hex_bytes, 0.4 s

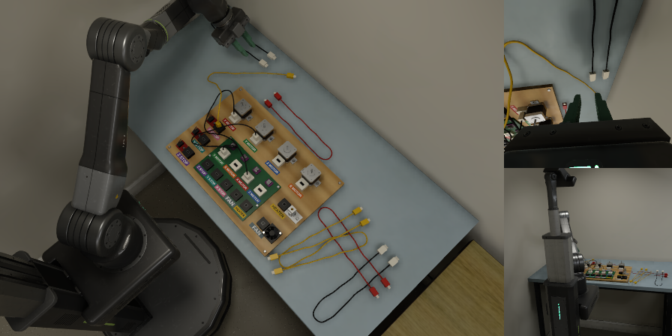R -95 1135 853, 46 87 -15, 63 -20 75, 26. Base. Camera 1237, -7 93 37, 100 7 0

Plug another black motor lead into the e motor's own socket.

9309299379414165E4C3B800800800
